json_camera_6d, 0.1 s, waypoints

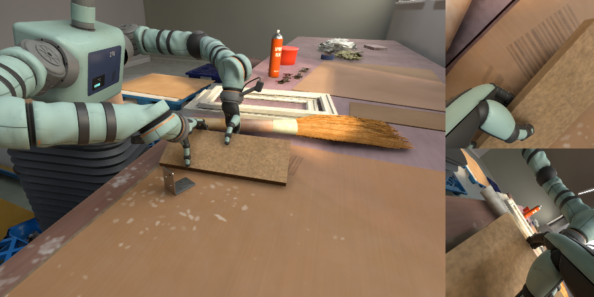R -71 -6 683, 27 67 69, 26 -74 62, 81, tips 10 -26 94, 18 99 98, 3 98 102. L 14 -12 678, -25 82 -52, -12 -56 -82, 15, tips 12 -26 105, 18 -54 105, 4 -53 106. Camera 362, 1 -88 -48
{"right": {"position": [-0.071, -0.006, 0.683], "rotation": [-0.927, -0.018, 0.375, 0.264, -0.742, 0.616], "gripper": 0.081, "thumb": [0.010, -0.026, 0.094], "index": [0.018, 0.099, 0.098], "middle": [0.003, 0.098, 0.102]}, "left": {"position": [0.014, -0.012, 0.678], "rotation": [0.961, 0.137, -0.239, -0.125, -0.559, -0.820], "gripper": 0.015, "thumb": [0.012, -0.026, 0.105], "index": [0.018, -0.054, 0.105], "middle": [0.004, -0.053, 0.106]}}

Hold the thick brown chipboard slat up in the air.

{"right": {"position": [-0.068, 0.003, 0.694], "rotation": [-0.931, -0.028, 0.364, 0.245, -0.786, 0.567], "gripper": 0.081, "thumb": [0.013, -0.008, 0.103], "index": [0.018, 0.084, 0.104], "middle": [0.004, 0.086, 0.105]}, "left": {"position": [0.015, -0.010, 0.678], "rotation": [0.957, 0.145, -0.250, -0.129, -0.558, -0.820], "gripper": 0.000, "thumb": [0.012, -0.028, 0.105], "index": [0.018, -0.050, 0.105], "middle": [0.004, -0.051, 0.105]}}
